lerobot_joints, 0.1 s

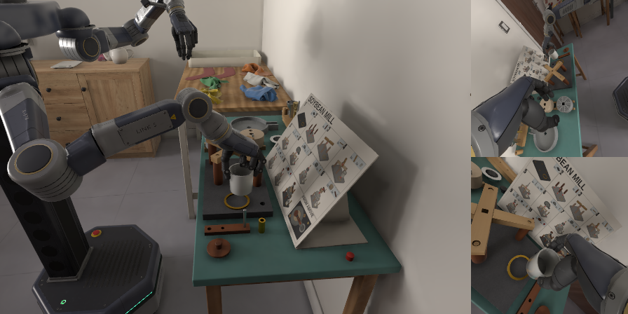R joints 50 68 -72 79 58 -66 9, 617 -270 886, 0 -1 -100, 97 23 0, 57, tips 15 10 125, 24 83 125, 6 82 125, -10 41 57, -22 42 51. L joints 61 94 -56 95 113 -89 -22, 441 206 1101, 0 0 -100, -45 89 0, 40, tips 15 -19 124, 24 -74 125, 7 -74 125, -10 -40 66, -21 -39 60. Torso joints 517. Base. Camera 558 -887 1301, 6 86 -51, 100 -7 -1
{"right_j1.pos": 50.2, "right_j2.pos": 68.4, "right_j3.pos": -71.6, "right_j4.pos": 78.6, "right_j5.pos": 58.3, "right_j6.pos": -65.6, "right_j7.pos": 9.5, "right_grip.pos": 60, "right_thumb_x.pos": 15.4, "right_thumb_y.pos": 9.8, "right_thumb_z.pos": 124.5, "right_index_x.pos": 24.2, "right_index_y.pos": 82.5, "right_index_z.pos": 125.3, "right_middle_x.pos": 6.4, "right_middle_y.pos": 81.9, "right_middle_z.pos": 125.0, "right_ring_x.pos": -10.1, "right_ring_y.pos": 41.5, "right_ring_z.pos": 56.9, "right_little_x.pos": -21.6, "right_little_y.pos": 41.6, "right_little_z.pos": 51.5, "left_j1.pos": 61.4, "left_j2.pos": 93.9, "left_j3.pos": -56.2, "left_j4.pos": 94.7, "left_j5.pos": 113.1, "left_j6.pos": -89.0, "left_j7.pos": -21.9, "left_grip.pos": 41, "left_thumb_x.pos": 14.8, "left_thumb_y.pos": -19.4, "left_thumb_z.pos": 124.1, "left_index_x.pos": 24.0, "left_index_y.pos": -74.0, "left_index_z.pos": 125.3, "left_middle_x.pos": 6.7, "left_middle_y.pos": -74.4, "left_middle_z.pos": 125.0, "left_ring_x.pos": -10.1, "left_ring_y.pos": -40.3, "left_ring_z.pos": 66.2, "left_little_x.pos": -21.5, "left_little_y.pos": -39.5, "left_little_z.pos": 59.7, "t1.pos": 517.0, "forward.pos": 0.0, "left.pos": 0.0, "turn_left.pos": 0.0}

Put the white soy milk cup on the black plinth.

{"right_j1.pos": 49.6, "right_j2.pos": 64.8, "right_j3.pos": -73.5, "right_j4.pos": 80.6, "right_j5.pos": 54.8, "right_j6.pos": -64.0, "right_j7.pos": 11.6, "right_grip.pos": 44, "right_thumb_x.pos": 16.7, "right_thumb_y.pos": 27.6, "right_thumb_z.pos": 122.5, "right_index_x.pos": 23.5, "right_index_y.pos": 73.9, "right_index_z.pos": 124.5, "right_middle_x.pos": 6.2, "right_middle_y.pos": 73.0, "right_middle_z.pos": 123.3, "right_ring_x.pos": -10.4, "right_ring_y.pos": 41.7, "right_ring_z.pos": 56.7, "right_little_x.pos": -21.0, "right_little_y.pos": 40.9, "right_little_z.pos": 52.0, "left_j1.pos": 61.5, "left_j2.pos": 93.8, "left_j3.pos": -56.2, "left_j4.pos": 94.8, "left_j5.pos": 113.1, "left_j6.pos": -88.9, "left_j7.pos": -21.9, "left_grip.pos": 42, "left_thumb_x.pos": 14.9, "left_thumb_y.pos": -19.4, "left_thumb_z.pos": 124.1, "left_index_x.pos": 23.9, "left_index_y.pos": -74.1, "left_index_z.pos": 125.3, "left_middle_x.pos": 6.6, "left_middle_y.pos": -74.4, "left_middle_z.pos": 125.0, "left_ring_x.pos": -10.2, "left_ring_y.pos": -40.2, "left_ring_z.pos": 66.2, "left_little_x.pos": -21.3, "left_little_y.pos": -39.5, "left_little_z.pos": 59.9, "t1.pos": 517.1, "forward.pos": 0.2, "left.pos": 0.1, "turn_left.pos": 0.0}
